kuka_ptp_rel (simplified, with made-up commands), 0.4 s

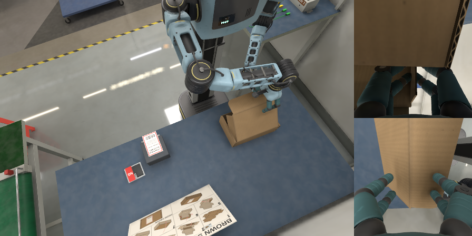R joints 80 10 -93 89 81 -85 -101, 419 36 1017, -2 0 -100, -100 -1 2, 69, tips 19 -43 131, 19 43 131, -19 42 131, -19 -42 131. L joints -20 11 -36 96 -106 -43 24, 438 109 922, 99 7 -8, -7 100 -7, 0, tips 19 8 130, 19 -6 131, -19 -8 130, -19 6 130. Torso joints 832. Base. Camera 684 -427 1811, -39 8 -92, 36 93 -7

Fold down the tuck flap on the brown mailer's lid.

R: PTP_REL {A1 -1.81, A2 -1.26, A3 -1.50, A4 -3.13, A5 -2.33, A6 1.85, A7 -1.11}
R: GRIP(69.8)
R: SET_middle({middle_x 0.0, middle_y 1.3, middle_z -0.4})
L: PTP_REL {A1 0.07, A2 0.01, A3 -0.04, A4 -0.06, A5 0.03, A6 -0.03, A7 0.00}
